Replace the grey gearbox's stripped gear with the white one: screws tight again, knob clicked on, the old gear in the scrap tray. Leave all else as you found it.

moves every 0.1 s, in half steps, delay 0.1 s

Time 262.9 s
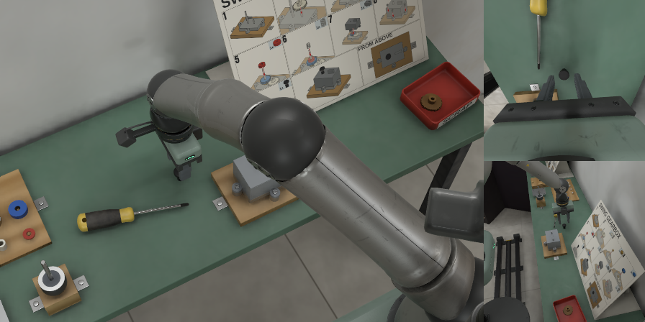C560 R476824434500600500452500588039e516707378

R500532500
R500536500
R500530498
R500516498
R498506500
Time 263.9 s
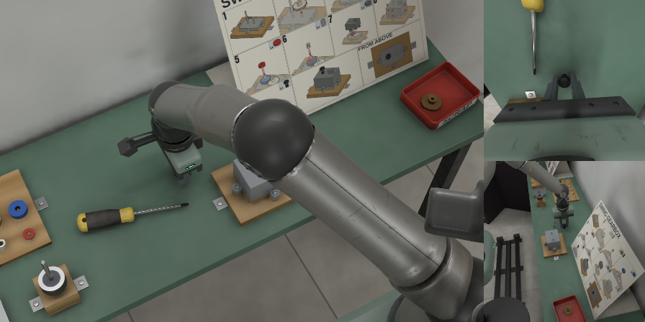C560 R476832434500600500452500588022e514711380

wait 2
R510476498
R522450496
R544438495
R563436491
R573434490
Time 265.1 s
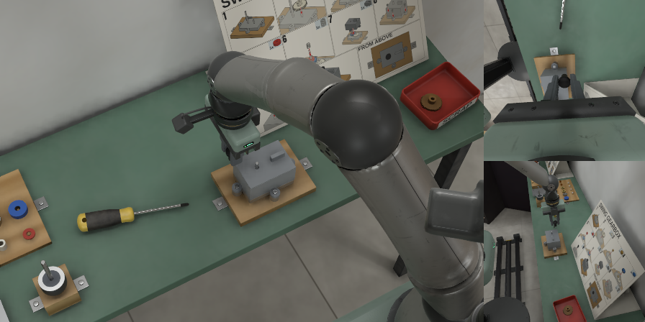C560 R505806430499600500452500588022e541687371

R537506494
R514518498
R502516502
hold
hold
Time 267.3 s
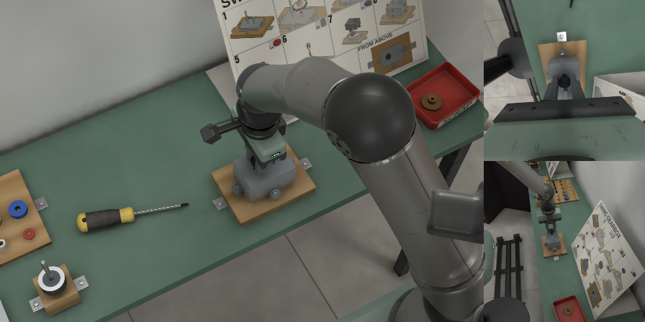C560 R511813429500600500452500588022e539689374

R500496500
R500494500
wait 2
R500496500
R500498500500500500516
R500500500
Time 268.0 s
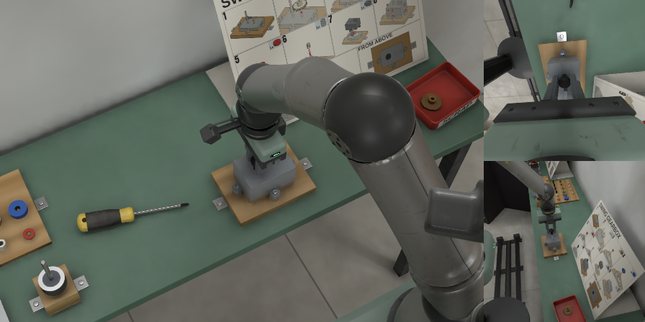C560 R511813429500600500452500588027e539689373

hold
hold
R500496500
R500478500
R502456498500500500509
R507438493
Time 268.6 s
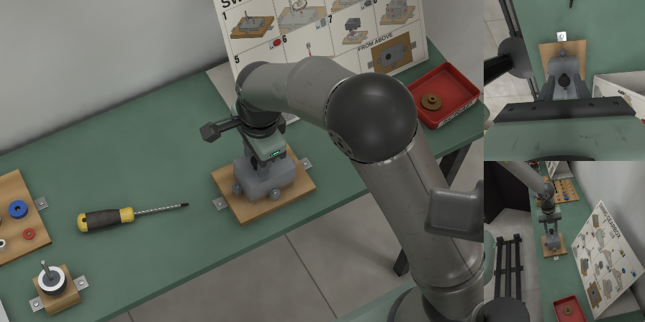C560 R511809429500600500452500588039e542687371

R512428488500500500532
R522434476
R533448464500500498523
R533464464
R527476469
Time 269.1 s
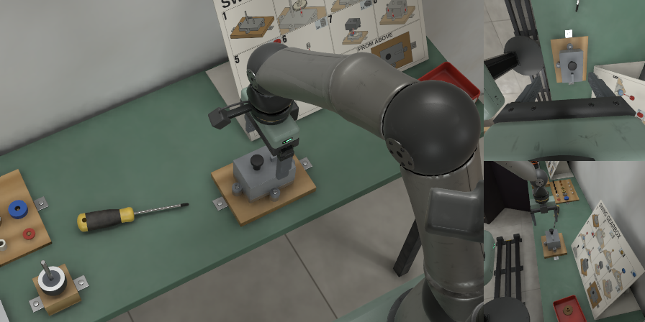C560 R517793423500600500452500588100e559679363

R515488483
hold
hold
hold
hold
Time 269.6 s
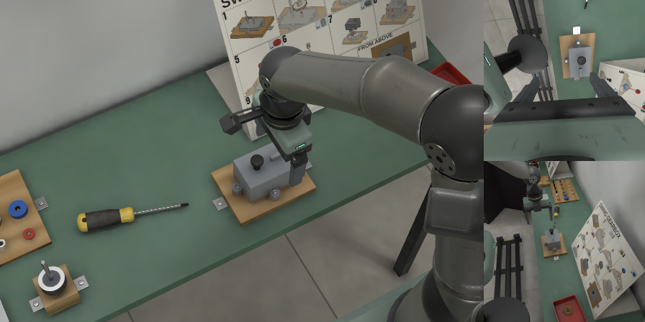C560 R520790420500600500452500588100e563678362

hold
hold
hold
hold
hold
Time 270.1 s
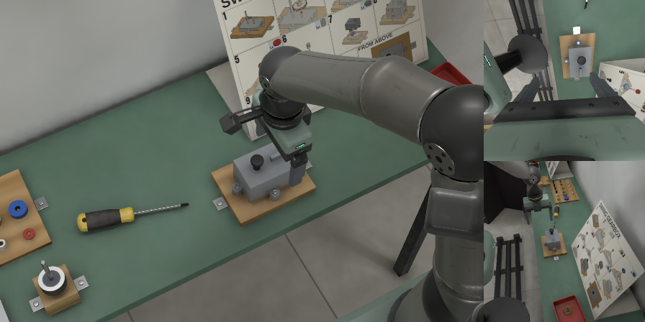C560 R520790420500600500452500588100e563678362

hold
hold
hold
hold
hold
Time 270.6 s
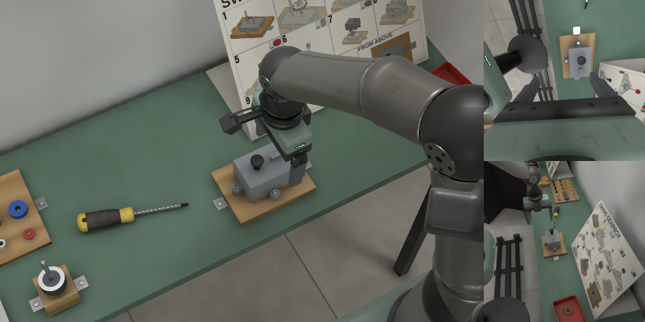C560 R520790420500600500452500588100e563678362

done
